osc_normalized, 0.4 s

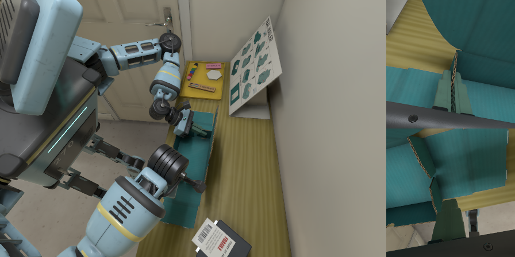R 498 -25 101, -13 5 -99, 11 -99 -6, 0. L 531 224 47, 84 7 -54, 9 -100 1, 2. Base. Camera 641 -151 668, -21 51 -83, 95 31 -5

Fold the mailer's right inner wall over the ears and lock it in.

[0.190, -0.482, -0.015, 0.163, -0.107, -0.001, 0.99, 0.000, 0.000, 0.000, 0.000, 0.000, 0.000, 1.00, 0.000, 0.000, 0.000]
